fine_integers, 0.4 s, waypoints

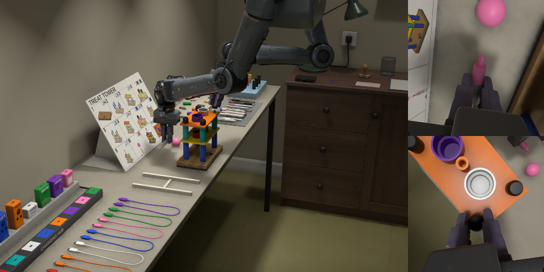R 289 -11 213, 17 29 -94, 86 -50 0, 21. L 464 59 64, 0 0 -100, -100 -2 0, 14. Base. Camera -352 2002 926, 30 -88 -37, -95 -32 0
28854,-1127,21281,-25497,-14659,-4400,2056,46352,5936,6363,-22404,21999,-19,1389,0,0,0

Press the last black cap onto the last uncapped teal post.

28927,-1123,20115,-25424,-14764,-4387,0,46339,5946,6362,-22404,22000,-16,905,-2,5,1
